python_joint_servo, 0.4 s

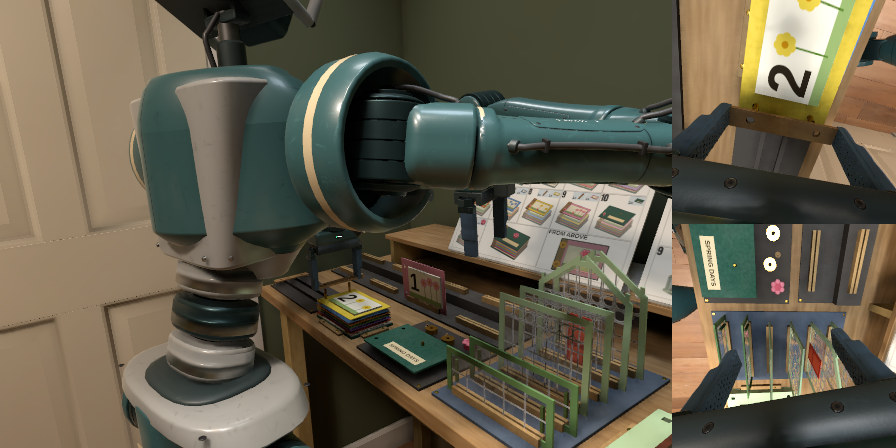R joints 80 52 -72 128 -93 101 -16, 365 -181 219, 8 0 -100, 100 1 8, 94. L joints 92 49 -114 121 -101 70 -30, 365 191 78, 0 0 -100, -97 24 0, 104. Torso joints 406. Base. Camera -300 -516 409, 68 71 -20, 71 -70 -7
right.servo_j([1.392, 0.902, -1.252, 2.235, -1.631, 1.756, -0.278])
right.gripper.move(0.094)
left.servo_j([1.600, 0.864, -1.991, 2.112, -1.771, 1.225, -0.530])
left.gripper.move(0.104)
torso.move(0.406)
base.move(0.000, 0.000, 0.000)

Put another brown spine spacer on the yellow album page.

left.servo_j([1.573, 0.855, -2.001, 2.097, -1.798, 1.206, -0.525])
left.gripper.move(0.090)
